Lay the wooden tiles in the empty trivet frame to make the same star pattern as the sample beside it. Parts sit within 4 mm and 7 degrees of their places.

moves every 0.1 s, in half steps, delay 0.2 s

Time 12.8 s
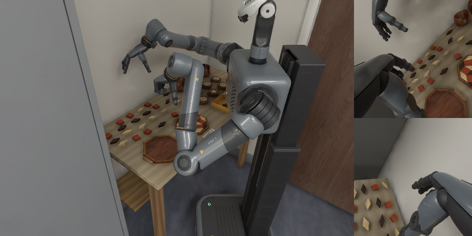C537 R447635527500600500400500502096t517487622i529606623m506607625r482607621e535626581 L487642474500600500563500422070t517513622i529395624m506457576r487460569e508661396

L491550525500502500500t500488500i499513492e505500477
L486570537t500489495i499512486
L484582545500502500500t500487489i499511488
L486588549t500488485i499510492
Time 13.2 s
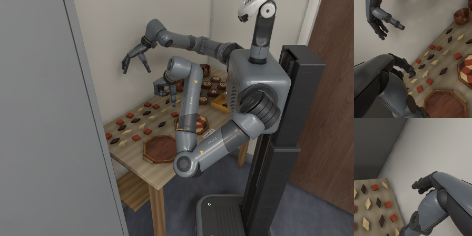C537 R448635527500600500400500502096t517487622i529606623m506607625r482607621e535626581 L486650478500600500563500422046t517499623i527416619m506456575r487459567e508661391

L487590551501504502500t500490488i499510497
L484590550t500490494i499506499
L484590550503502501500t500491499i500502500
L484590550503502501500t500496499i499505499m500500499r500500499
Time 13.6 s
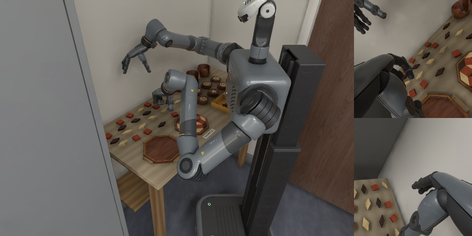C537 R447635527500600500400500502096t517487622i529606623m506607625r482607621e535626581 L483669489500600499561499421024t517484608i526430609m506456575r487459567e512665393

L484590550501504502500t500500499i500502500m500499500r500501500
L485590552t500499500m500500501
L484586554502502499500t500497501m500500501r500500501
L482578558502502499500t501495499i500505498m500500499r500499499
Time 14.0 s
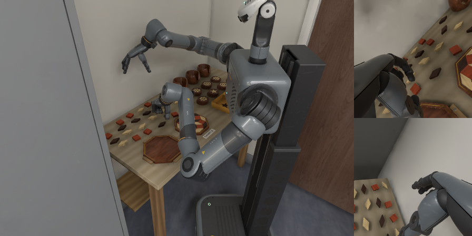C537 R447635527500600500400500502096t517487622i529606623m506607625r482607621e535626581 L480689500500600500559500419017t517479607i526433608m506456575r487460566e514669398

L480564563501502502500t500501500i500499501m500500499r500500499
L482548563501502502500t500499500i500498501r500500501
L486526549r500500501
L491510533t500499500
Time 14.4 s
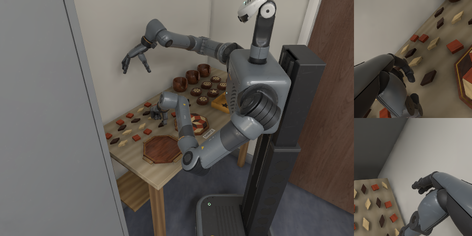C537 R447635527500600500400500502096t517487622i529606623m506607625r482607621e535626581 L476705513501600499558499418014t518476607i526434608m506456574r487460566e514669409

hold
hold
hold
L500500500
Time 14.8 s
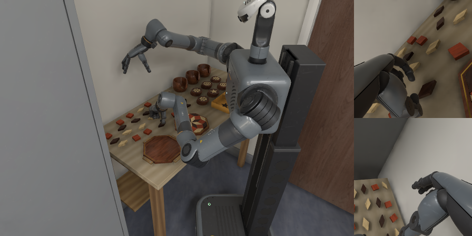C537 R447635527500600500400500502096t517487622i529606623m506607625r482607621e535626581 L474707519500600500558500418014t518475608i526432609m506456574r487460567e514668413

L501502502
L503506505500502500500
L505516509
L508530510503502501500
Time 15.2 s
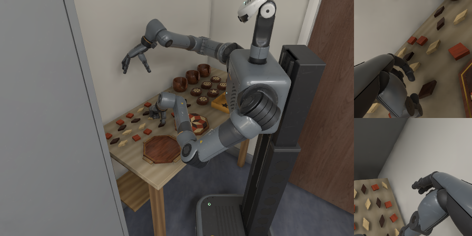C537 R447635527500600500400500502096t517487622i529606623m506607625r482607621e535626581 L474708519500600500558500418014t518475608i526432609m506456574r487460567e514668413

L508536510
L506530506
L501520502
hold
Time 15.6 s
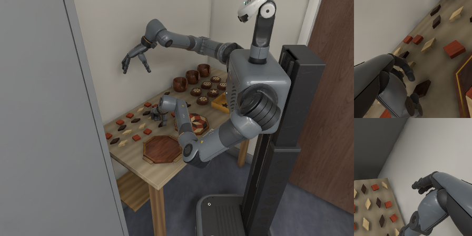C537 R447635527500600500400500502096t517487622i529606623m506607625r482607621e535626581 L476714521500600501556501417014t518475608i526432609m506456574r487460567e516670415

L500502500
Lt500499500i500501500
Lt500495500i500505500
hold
Li500505500
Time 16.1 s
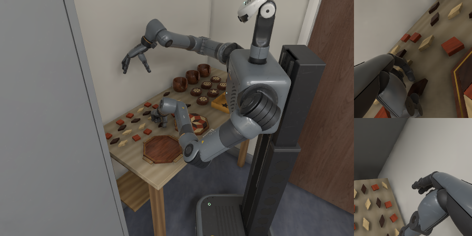C537 R447635527500600500400500502096t517487622i529606623m506607625r482607621e535626581 L476716521500600501557501418014t518475608i526432609m506456574r487460567e517670415

Li500505500
Lt500503499i500501499
Lt500499499i500503498m500500499r500500498
Lt501495498i500505497m500500497r500500497
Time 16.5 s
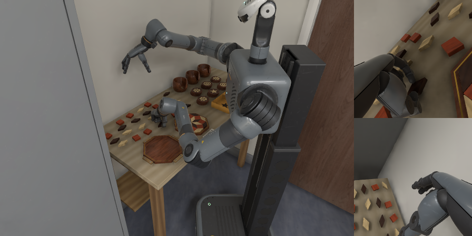C537 R447635527500600500400500502096t517487622i529606623m506607625r482607621e535626581 L476715521500600501557501418008t518471608i525437610m506456574r487460567e517670415

Lt501493498i500507497r500500497
Lt501492497i500508497m500500497r500500497
Lm500500497r500500497
Lm500500497r500500497
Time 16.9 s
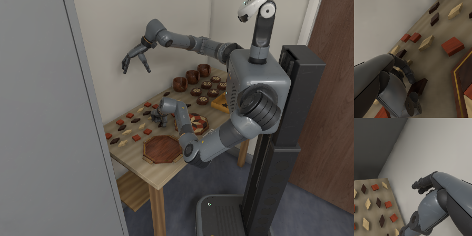C537 R447635527500600500400500502096t517487622i529606623m506607625r482607621e535626581 L476715521500600501557501418008t517472608i525438609m506456572r487460564e517670415

Lm500500497r500500497
hold
L500492500m500500497r500499497
L502480499
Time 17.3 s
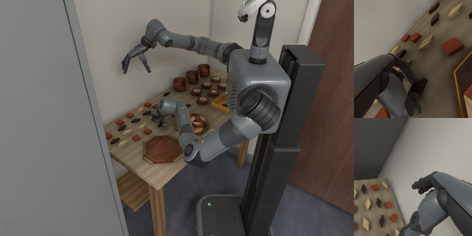C537 R448635527500600500400500502096t517487622i529606623m506607625r482607621e535626581 L476715521500600501557501418008t517472608i525438609m506456568r487460561e517670415

L505464488500496500500
L511450471500490500500m500499498r500499499
L520454445500484500500
L527472421500482500500e521518434
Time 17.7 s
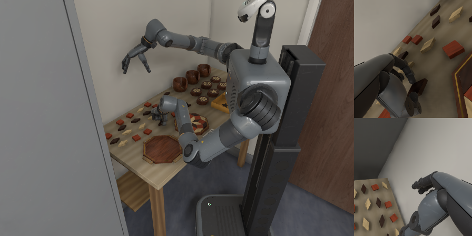C537 R447635527500600500400500502096t517487622i529606623m506607625r482607621e535626581 L476711520500600501557501418008t517472608i525438609m506456566r487459558e516670414

L534490408500482500500e530522422
L536498405500480500500e541522420
L537502406497480499500
L536504407497480499500
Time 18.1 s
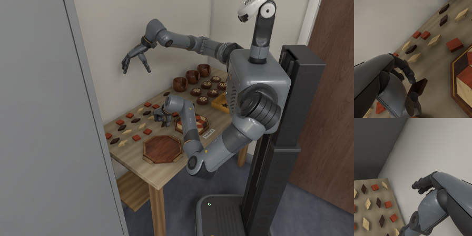C537 R447635527500600500400500502096t517487622i529606623m506607625r482607621e535626581 L482704502499600502569502427009t517472608i525438609m506455564r487458557e523675396

L536506407499480498500
L535508405500482500500
L533512411500482500500
L531518419497484499500
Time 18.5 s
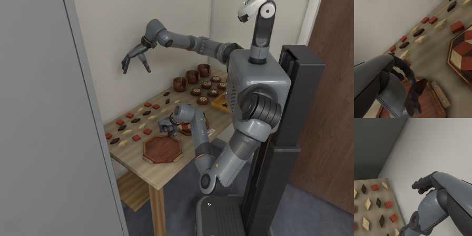C537 R447635527500600500400500502096t517487622i529606623m506607625r482607621e535626581 L490705482500600502579502439009t517472608i525438609m506455564r487458557e536677379

L523518439497488499500
L514512463500492500500e526490468
L506506483500496500500
hold
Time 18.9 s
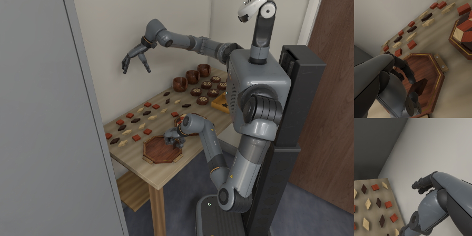C537 R448635527500600500400500502096t517487622i529606623m506607625r482607621e535626581 L495708468500600502584501447009t517472608i525438609m506455564r487458557e545676370

hold
L500500500
hold
L502502499499498498500
L503506501499496498500
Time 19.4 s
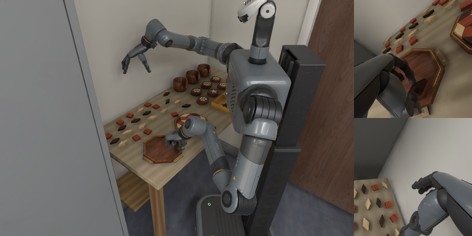C537 R448635527500600500400500502096t517487622i529606623m506607625r482607621e534626581 L496708466500600502585501448009t517472608i525438609m506455564r487458557e546676368

L503510501
L503514501
L500516500
L500516500
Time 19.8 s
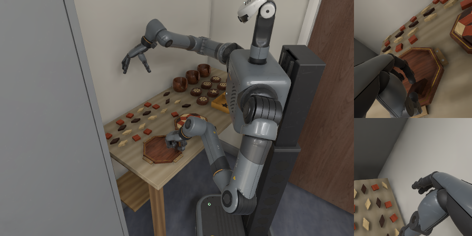C537 R447635527500600500400500502096t517487622i529606623m506607625r482607621e535626581 L496710466500600502586501450009t517472608i525438609m506455564r487458557e547676368

L502512499
L504508498
L502504499
hold
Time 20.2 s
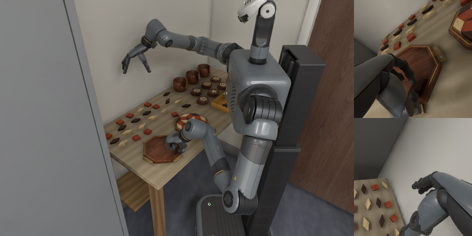C537 R447635527500600500400500502096t517487622i529606623m506607625r482607621e535626581 L497713466500600502586501450009t517472608i525438609m506455564r487458557e548676368

L500500500
hold
Lt501493497m500500499r500499499
Lt501497499i500503498
Lt500501500i500499500m500500501r500501500
Lm500500501r500501501
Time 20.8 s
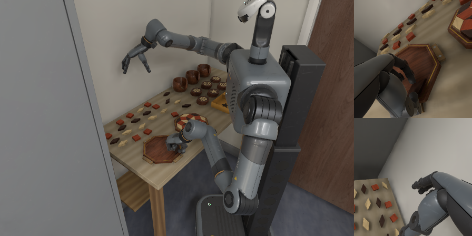C537 R447635527500600500400500502096t517487622i529606623m506607625r482607621e534626581 L497713466500600502586501450009t517472608i525438609m506455563r486457556e548676368

Lt500502500i500498500
Lt500503500i500495500m500501503r500501503
Lt500501500m500501506r500501505
Lm500501507r500502506
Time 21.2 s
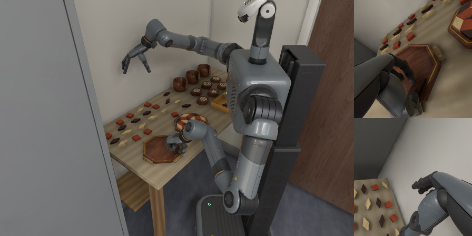C537 R447635527500600500400500502096t517487622i529606623m506607625r482607621e534626581 L497713466500600502586501450011t517473608i525437609m506455564r487458557e548676368

Lm500500506r500501506
Lm500500504
Lm500500503r500500503
hold
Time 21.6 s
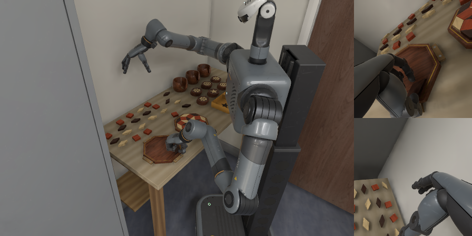C537 R447635527500600500400500502096t517487622i529606623m506607625r482607621e534626581 L497713466500600502586501450013t517474608i526433609m506456572r487460565e548676368

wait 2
Rm500491501r500497501
Rm500466493r502477499
Ri500499500m500445472r505443481
Rm500451458r504441456
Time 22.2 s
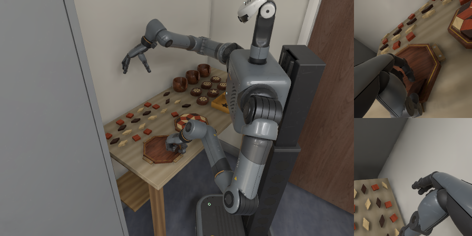C537 R447635527500600500400500502096t517487622i529606623m506601625r482604622e534626581 L497713466500600502586501450013t517474608i526433609m506456574r487460567e548676368

Rm500473463r502462451
hold
Rm500497492
Rm500500495r500500495
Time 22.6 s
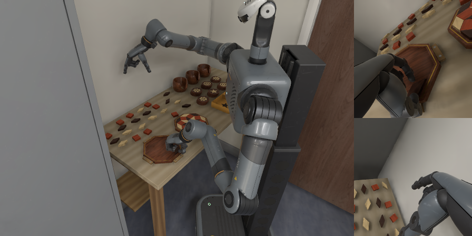C537 R448635527500600500400500502071t517487622i529605624m506545582r487540576e535626581 L497713466500600502586501450013t517474608i526433609m506456574r487460567e548676368

R500502500t500504501i499491501m500500496r500501496 L500496500
R497514499500502500500t500509502i499486502 L500484500
R494530497500506500500t500510501i499485497m500500499 L500466500500496500500
R487554493500510500500t500512500i499487492 L500440500500492500500
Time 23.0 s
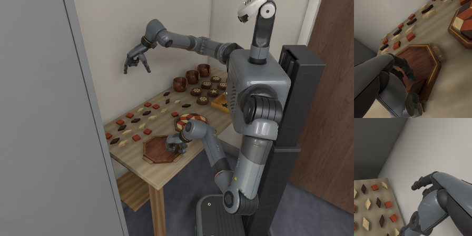C537 R447636527500600500400500502065t517489623i528599624m506544576r487540567e535626581 L497713466500600502586501450013t517474608i526433609m506456574r487460567e548676368

R482576492500514500500t500511495i499488486 L493420499500488500500
R476590490500518500500t500513489i499489488 L476412493500484500500
R475596491498518501500t500512485i499490492 L453420485500484500500e456496524
R475600488498518501500t500510488i499490497 L428446473499484498500e457490513
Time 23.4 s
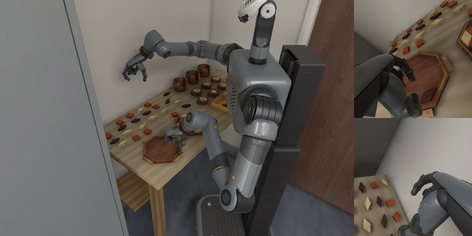C537 R444651526500600500401500513037t517507619i527578612m506544575r487540567e533633579 L494696465500600502590501457013t517474608i526433609m506456574r487460567e544677372

R475600488500518500500t500510494i499494499 L412472461499484498500e467486502
R475598488501518502500t500509499i500498500 L412490448498482501500e481486490
R476598490501518502500t500504499i499495498m500500499r500500499 L420496434499482503500
R478598489500518500500t500500499i500498500m500501500r500499500 L440500417500484500500
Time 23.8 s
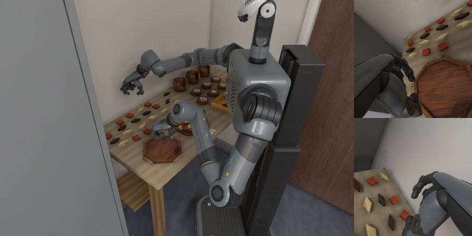C537 R438673523500600500404500526019t517521608i526569609m506544575r487540567e531642575 L477689457500600501595500469013t517474608i526433609m506456574r487460567e537675373

R475596488500518500500t500501500m500500501r500500501 L460500403500484500500
R472594486499518503500t500503500i500501501m500500501r500500501 L473498398499484503500
R466588484499518503500t501505499i500495498m500500498r500500499 L483498395498484501500
R455572481501518502500t500499500i500501500m500500499r500500499e463526450 L491500393498482501500
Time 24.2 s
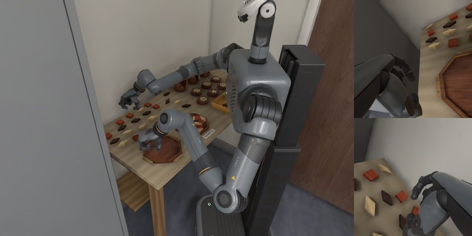C537 R432695521500600499408500539016t517523608i526567609m506544575r487540567e528652567 L467689437500600501598500480013t517474608i526433609m506456574r487460567e542671364

R450552480500516500500t500500501 L496500393498482501500
R458530482500510500500m500500501r500500501 L500500393500484500500
R473512488499506503500t500501500i500501501 L504498395500484500500
R488502495 L510498394498484501500e560470464
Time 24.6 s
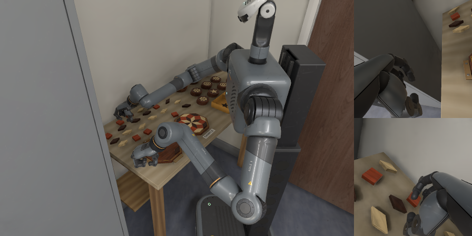C537 R423707517500600499413500549015t518524608i526568608m506544574r487540566e521657556 L466689414500600501600500493013t517474608i526433609m506456574r487460567e555667354

L513498395498482501500e562470468
L515500396497482499500
L519506398499484498500
L520510404500486500500
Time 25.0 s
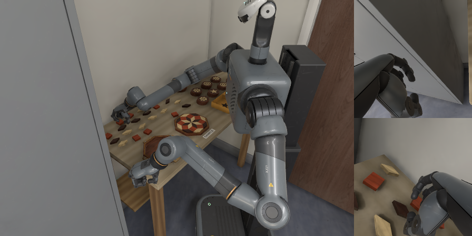C537 R421707516499600499413499550014t518525608i526568609m506544575r487540567e520657555 L468689394500600500600500504013t517474608i526433609m506456574r487460567e565662349

L521512418498486501500
L515512444497490499500
L509508467497494499500
L504504486
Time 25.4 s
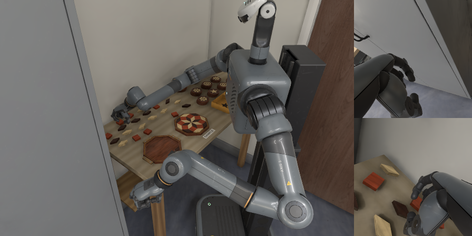C537 R421707516499600499413499550014t518525608i526568609m506544575r487540567e520657555 L472691374500600500599500515013t517474608i526433609m506456574r487460567e579658347

hold
L500500500500500500500
hold
R500502500
R497508499502500499500
R496518500
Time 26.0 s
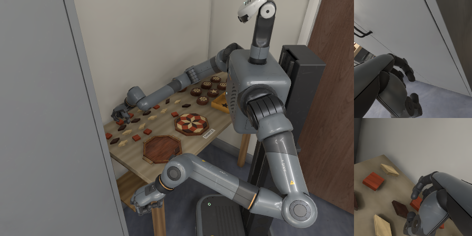C537 R421707516499600499413499550014t518525608i526568609m506544575r487540567e520657555 L472692373500600499599500516013t517474608i526433609m506456574r487460567e581658347

R494530501502500499500
R496536500
R499530498
R500518500
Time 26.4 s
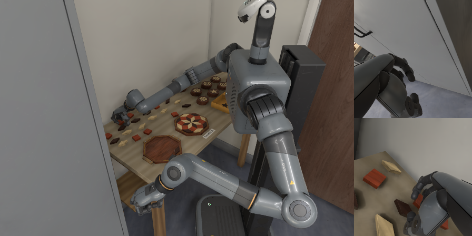C537 R420713516500600500413500550014t518525608i526568609m506544575r487540567e519659553 L472692373500600499599500516013t517474608i526433609m506456574r487460567e581658347

R500508500
hold
hold
Rt500504500i500496500
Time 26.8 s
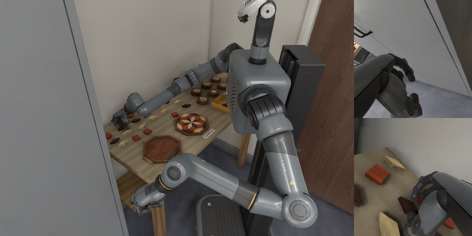C537 R420716516500600500413499550014t518525608i526568609m506544575r487540567e519659552 L472692373500600499599500516013t517474608i526433609m506456574r487460567e581658347

Rt500505500i500495500
Ri500495500
Ri500495500
Rt500497500i500499500
Rt500500499i500497498m500500499r500500499
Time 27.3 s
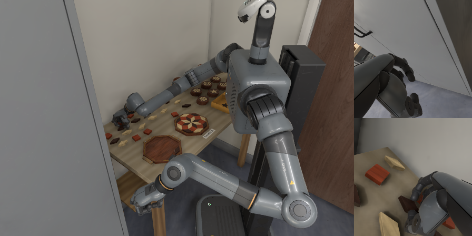C537 R420716516500600500413499550008t518529608i525563609m506544575r487540567e519659552 L472692373500600499599500516013t517474608i526433609m506456574r487460567e581658347

Rt500502498i500497497m500500497r500500497
Rt500504499i500496499
Rt500504499i499495499m500500497r500500497
Rt500504499i499494498m500500497r500500497
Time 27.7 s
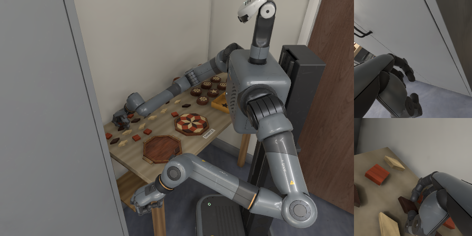C537 R420716516500600500413499550009t517528607i525562608m506544574r487540566e519659552 L472692373500600499599500516013t517474608i526433609m506456574r487460567e581658347

Rt501506498i500493497m500500497r500500497
Rt501507498m500500497r500500497
hold
R500498500t501508497i499492496m500500497r500501497
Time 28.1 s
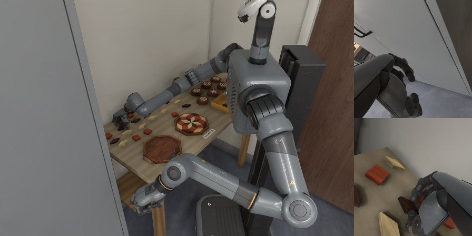C537 R420715516500600500413499550008t517528608i525562609m506544570r487540562e519659552 L472692373500600499599500516013t517474608i526433609m506456574r487460567e581658347

R500484500
R503470496500494500500m500500497r500501498
R509460488500480500500
R519458480500468500500m500501498r500501499e509478534
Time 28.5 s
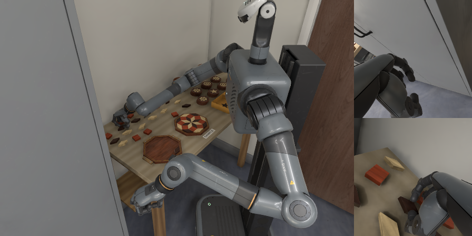C537 R420713516500600500413499550008t517528608i525561609m506544566r487541558e519659553 L472692373500600499599500516013t517474608i526433609m506456574r487460567e581658347

R527466469500462500500
R532480462500460500500
R535492456500462500500 L500500500
R535494456499462498500
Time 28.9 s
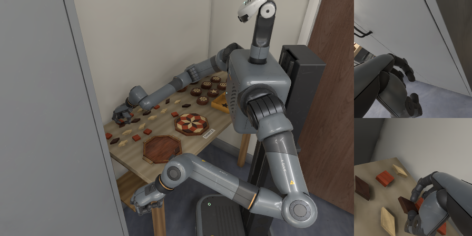C537 R425706511499600501404499528009t517528608i525561609m506545564r487542557e522655559 L472692373500600499599500516013t517474608i526433609m506456574r487460567e581658347

R535498456499462498500
R535498456500462500500
R536500457500462500500
R536500457497460499500
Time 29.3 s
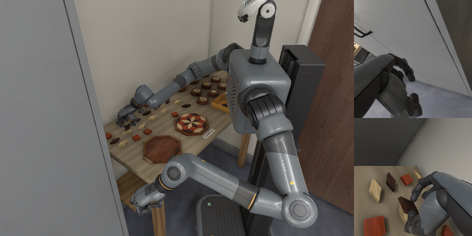C537 R431705502500600501400500503009t517528608i525561609m506545564r487542557e524654562 L472692373500600499599500516013t517474608i526433609m506456574r487460567e581658347

R537500455497462499500e502486512
R536500457500462500500
R535500456500462500500
R535498456499462498500
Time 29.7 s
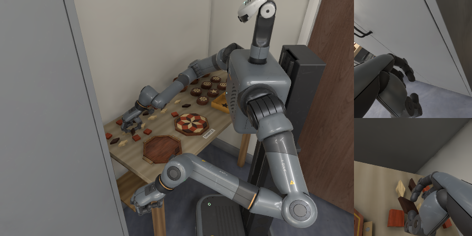C537 R440705491499600500404499470009t517528608i525561609m506545564r487542557e526652565 L472692373500600499599500516013t517474608i526433609m506456574r487460567e581658347

R535498456499462498500
R536500457498462501500
R538500456498460501500
R535498456499460498500
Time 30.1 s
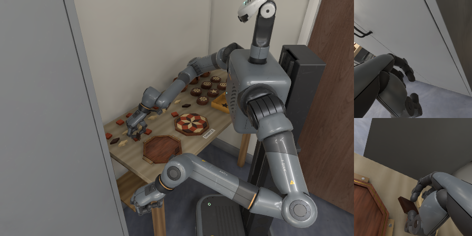C537 R447705482499600500417500444009t517528608i525561609m506545564r487542557e524650566 L472692373500600499599500516013t517474608i526433609m506456574r487460567e581658347

R535500456499462498500
R535500456500462500500
R538502456500462500500
R535502456499462498500
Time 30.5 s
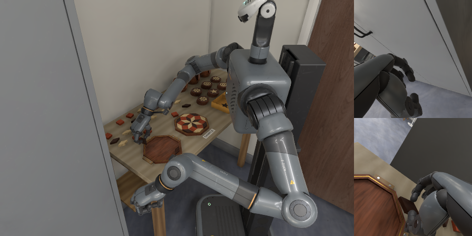C537 R455705472499600500437499423009t517528608i525561609m506545564r487542557e521647565 L472692373500600499599500516013t517474608i526433609m506456574r487460567e581658347

R535506456499462498500
R534508458500462500500
R534510458500462500500
R532512459499464498500
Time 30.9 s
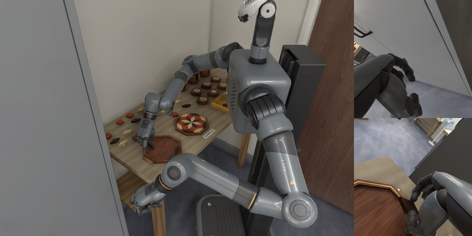C537 R463706463500600500462500408009t517528608i525561609m506545564r487542557e516645561 L472692373500600499599500516013t517474608i526433609m506456574r487460567e581658347

R527512467499470498500
R520510478500478500500e482492485
R509504488e491496491
R503500496e497498499
